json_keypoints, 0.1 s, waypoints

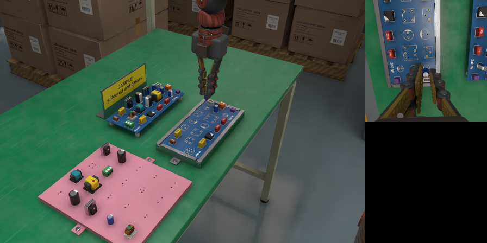R 725 -56 97, 0 0 -100, 98 18 0, 12. Camera 169 679 659, 53 -60 -60, -74 -67 1
{"arm": {"points": [726.0, -56.1, 217.3, 709.8, -58.5, 97.4, 741.1, -52.8, 97.2]}}

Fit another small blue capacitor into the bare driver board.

{"arm": {"points": [727.6, -62.5, 197.3, 713.5, -65.4, 77.3, 742.2, -60.6, 77.3]}}
